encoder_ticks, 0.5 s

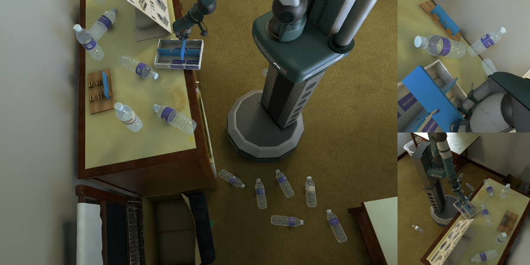R joints 46 23 142 -26 -15, 361 -298 1063, -5 -17 -98, 83 -55 5, 0, tips 16 39 124, 21 54 125, 4 53 125. Torso joints 815. Base. Camera 615 507 2001, -8 -36 -93, -86 49 -12
2567,2309,3660,1755,1879,0,16,39,124,21,54,125,4,53,125,815,0,0,2048

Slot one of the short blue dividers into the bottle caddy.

2568,2333,3659,1733,1882,0,16,51,120,20,48,122,4,49,124,815,0,0,2048
